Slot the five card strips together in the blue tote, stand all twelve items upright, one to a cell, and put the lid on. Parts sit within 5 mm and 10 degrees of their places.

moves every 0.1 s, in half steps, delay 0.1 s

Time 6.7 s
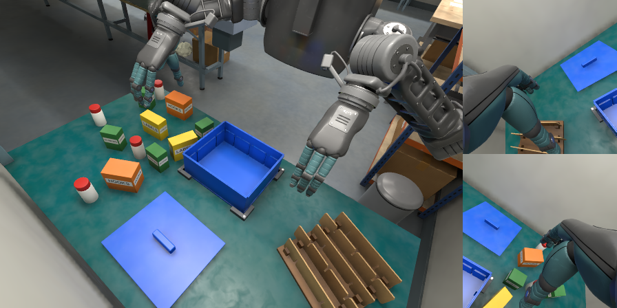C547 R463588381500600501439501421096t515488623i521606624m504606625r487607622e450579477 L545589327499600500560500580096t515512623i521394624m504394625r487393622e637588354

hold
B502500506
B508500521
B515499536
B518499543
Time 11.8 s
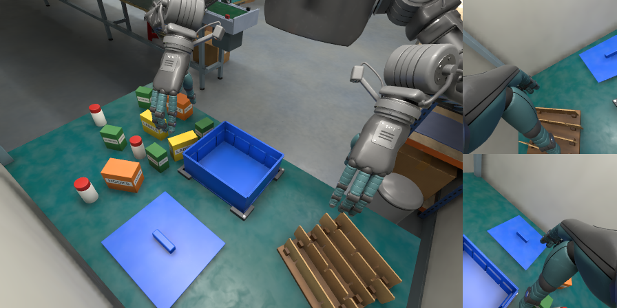C547 R475595370513599498463503407096t515488623i521606624m504606625r487607622e451581473 L560589317500600500550500587096t515512623i521394624m504394625r487393622e656568363

R481520543497494495500e525552550
R476522546495496496500e525550555
R472526551496498498500e527546558
R466526557498498501500e529542562
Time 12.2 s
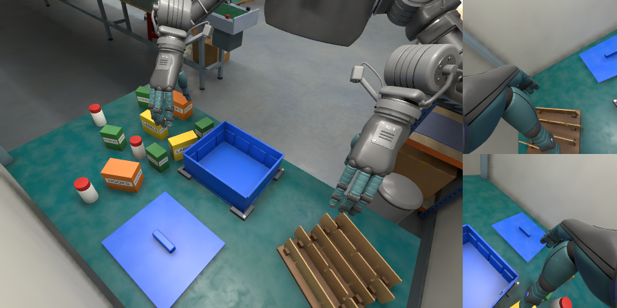C547 R470600380516599495466501406096t515488623i521606624m504606625r487607622e456592486 L560589317500600500550500587096t515512623i521394624m504394625r487393622e656568363

R461526560e530536564
R460526563499500503500e531532565
R459524565500502504500e531526565
R460524567502504508500e530520564
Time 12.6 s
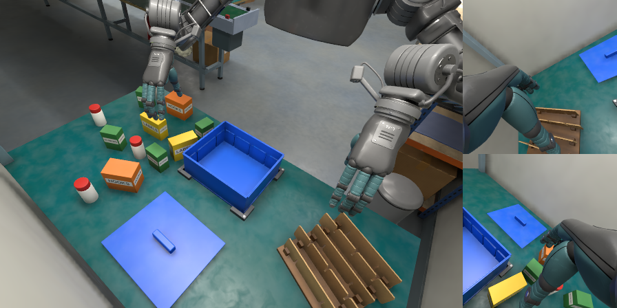C547 R462605394514599494466499406096t515488623i521606624m504606625r487607622e463599500 L560589317499600500550500587096t515512623i521394624m504394625r487393622e656568363

R460522567503502510500e526514561
R464518565503502510500e524510558
R466516561503502510500e524506553
R470514557505502509500e522502545
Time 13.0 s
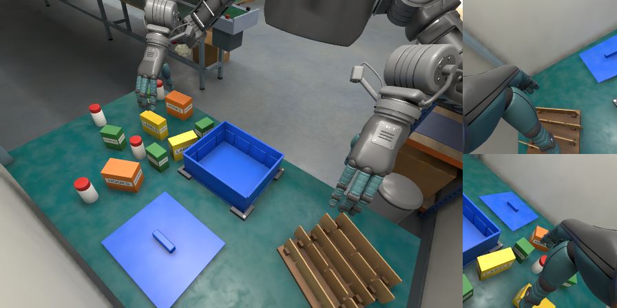C547 R453609408507600496465499406096t515488623i521606624m504606625r487607622e469602513 L560589317499600500550500587096t515512623i521394624m504394625r487393622e656568363

R475510549505502509500e518500538
R479508540504502507500e515498533
R484506532504502507500e512496525
R489504525e508498518
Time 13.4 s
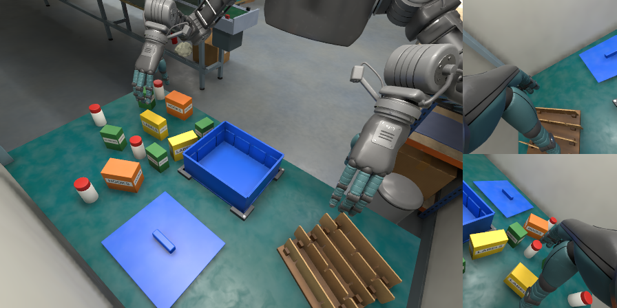C547 R448611418501600499463499407096t515488623i521606624m504606625r487607622e473602521 L560589317500600500550500587096t515512623i521394624m504394625r488393622e656568363

R493502516504500502500e503498510
hold
R500500500500500500500
hold
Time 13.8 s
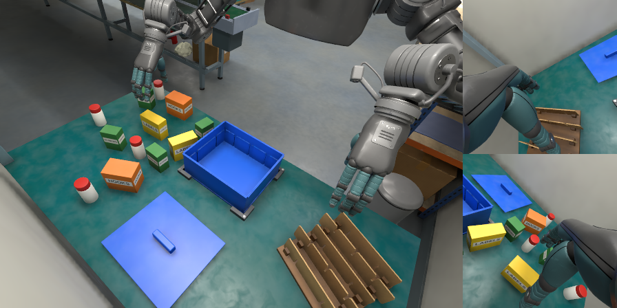C547 R447612420500600500463500407096t515488623i521606624m504606625r487607622e473601522 L560589317500600500550500587096t515512623i521394624m504394625r487393622e656568363

R500500500
hold
hold
Li501500500r500516501
Li502500500m501500500r500543492
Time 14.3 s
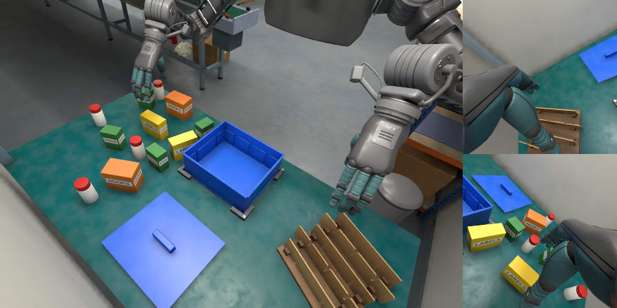C547 R447612420500600500463500407096t515488623i521606624m504606625r487607622e473601522 L560589317500600500550500587096t515512623i521394624m504394625r488394622e656568363

Li502500500m502500500r502562465
Lr503548448
hold
Lr501504480
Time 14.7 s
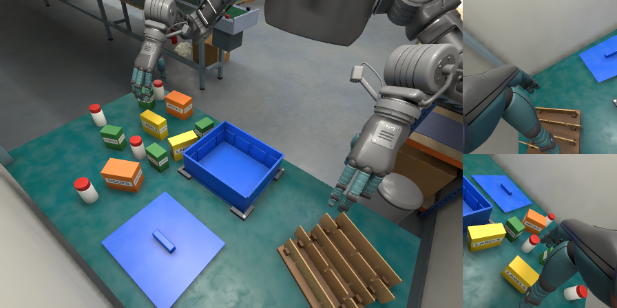C547 R447612420500600500463500407096t515488623i521606624m504606625r487607622e473601522 L560589317500600500550500587096t515512623i523394624m506394625r490460574e656568363

Lr500501494
Lt500497501i501504501m500504500r500499495
L509512495500506500500t500488501i501515501m500512500
L521526488500514500500m500512500r500499498
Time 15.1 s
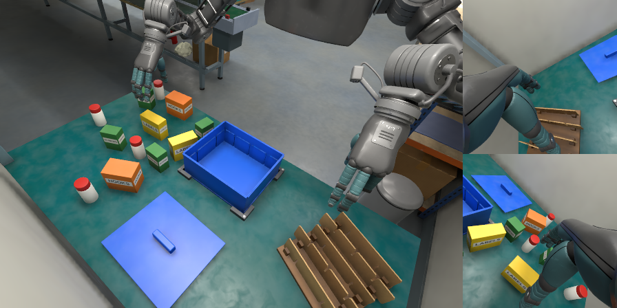C547 R447612420500600500463500407096t515488623i521606624m504606625r487607622e473601522 L560589317500600500550500586096t515511624i524397625m506396625r490460567e657568364

L539546480500526500500t500487500i500511500m500512500
L553564472500536500500t500489500i500511500m500512500
L559574466500540500500t500487500i500512500m500512500
L559574466500540500500t500487500i500511500m500512500
